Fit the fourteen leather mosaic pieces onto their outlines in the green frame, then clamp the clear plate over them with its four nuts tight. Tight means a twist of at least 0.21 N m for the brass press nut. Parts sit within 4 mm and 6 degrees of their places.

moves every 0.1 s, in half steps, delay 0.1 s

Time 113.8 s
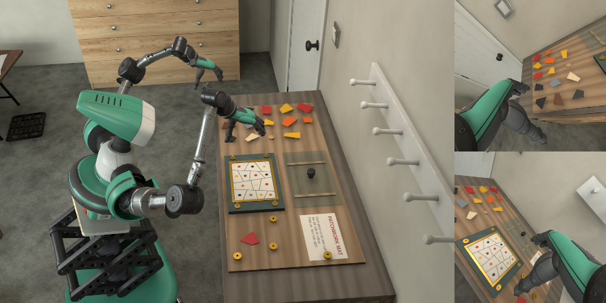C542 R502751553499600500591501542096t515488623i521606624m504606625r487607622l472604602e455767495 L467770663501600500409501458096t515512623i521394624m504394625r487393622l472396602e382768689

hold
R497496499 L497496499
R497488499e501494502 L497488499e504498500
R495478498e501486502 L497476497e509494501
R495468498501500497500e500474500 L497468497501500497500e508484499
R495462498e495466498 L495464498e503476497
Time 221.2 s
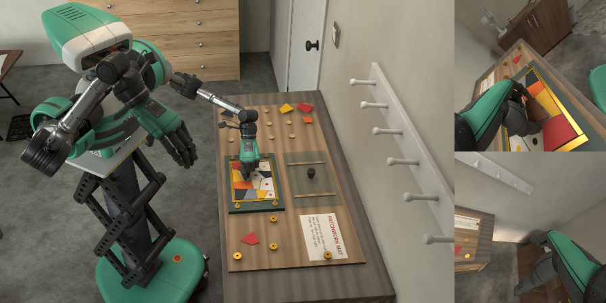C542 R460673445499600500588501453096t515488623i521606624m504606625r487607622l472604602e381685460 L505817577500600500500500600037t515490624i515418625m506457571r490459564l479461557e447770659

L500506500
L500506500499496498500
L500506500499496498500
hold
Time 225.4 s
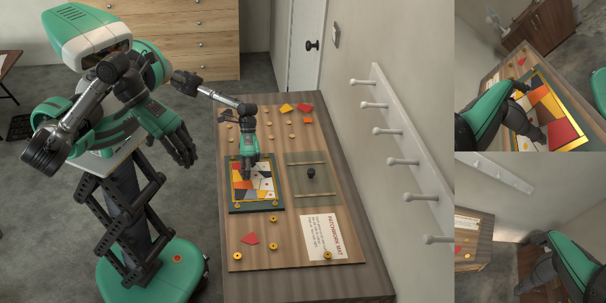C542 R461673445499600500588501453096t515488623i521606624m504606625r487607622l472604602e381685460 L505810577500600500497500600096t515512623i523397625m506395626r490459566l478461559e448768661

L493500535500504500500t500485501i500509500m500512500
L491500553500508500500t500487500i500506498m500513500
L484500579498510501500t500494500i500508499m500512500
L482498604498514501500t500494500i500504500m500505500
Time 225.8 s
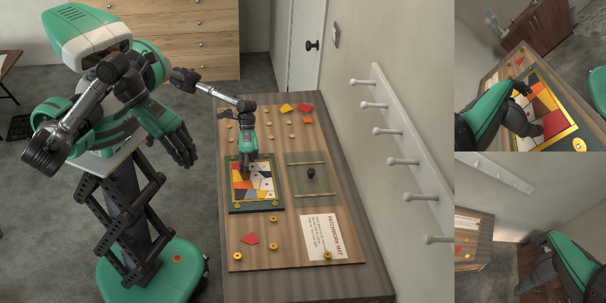C542 R461673445499600500588501453096t515488623i521606624m504606625r487607622l472604602e381685460 L503810588500600500501500600067t515493624i524410625m506412625r490459566l478461559e443764668

L477500621500516500500i500506500m500505500e449464555
L476500628503516501500i500501500m500501500e443472546
L475500631503516501500i500501500r500500499l500500499
L477498632501518502500i500501500r500501500l501500500
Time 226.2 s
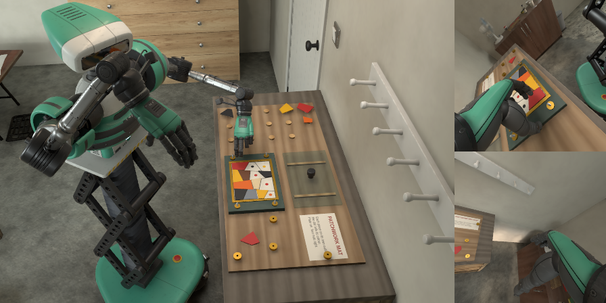C542 R460673445499600500588501453096t515488623i521606624m504606625r487607622l472604602e381685460 L498810614501600499512500599060t515490624i524414625m506416625r490459565l478461559e432758678

L477498632501518502500t500499500i500502500m500501500r500500499
L476500633501516502500t501500500i500502500r500500501l500500501
L476502633503516501500t500498500r499500500l500499500
L476502633503518501500t500501500i500501500r500500501l500500501
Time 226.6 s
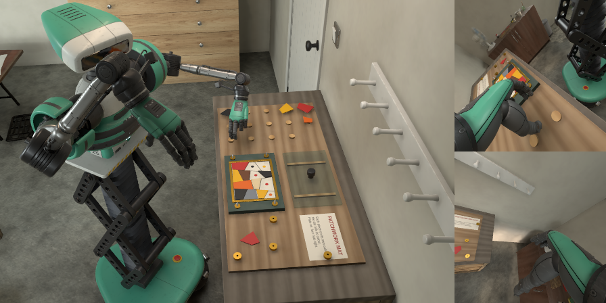C542 R461673445499600500588501453096t515488623i521606624m504606625r487607622l472604602e381685460 L494809638501600499522501598058t515489624i524416625m506416625r490460566l479461559e422756682

L476500633503518501500t500501500
L476500633501516502500t500501500
L476500633501516504500e501474513
L477502630501516504500e510470513
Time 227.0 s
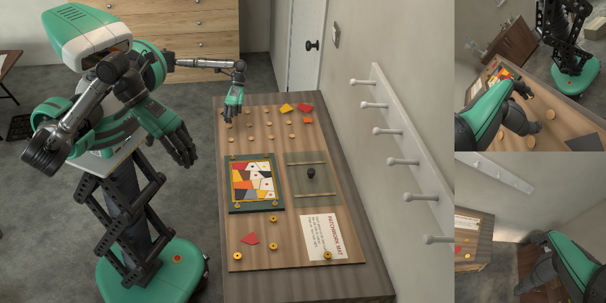C542 R460673445499600500588501453096t515488623i521606624m504606625r487607622l472604602e381685460 L490810665501600499533501594058t515490624i524416625m506416625r490460566l479461560e420752684

L480516611503514501500e514476509
L483532587503512501500
L490538549
L497538519
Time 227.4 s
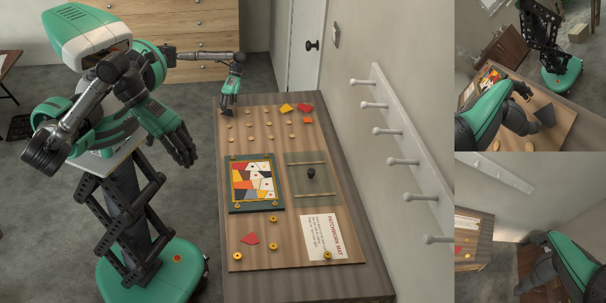C542 R460673445499600500588501453096t515488623i521606624m504606625r487607622l472604602e381685460 L486815686500600499542501591058t515490624i524416625m506416625r490460566l479461560e423749685

L499530503
L500518500
L498508501
hold
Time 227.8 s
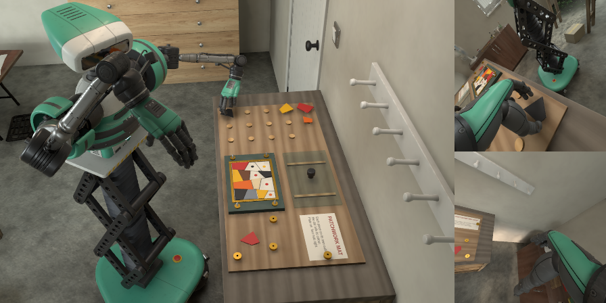C542 R461673445499600500588501453096t515488623i521606624m504606625r487607622l472604602e381685460 L486819687500600500542500591058t515490624i524416625m506416625r490460566l479461560e425750685

hold
hold
hold
L502506499500498500500
L504514500
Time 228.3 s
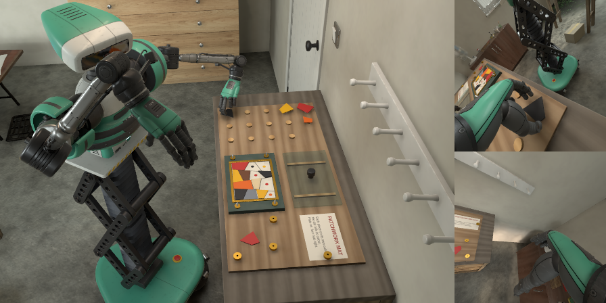C542 R461673445499600500588501453096t515488623i521606624m504606625r487607622l472604602e381685460 L486820687500600500542500591058t515490624i524416625m506416625r490460566l479461560e425750685

L503520501500498500500
L503522501499498498500
L500518500
L500512500
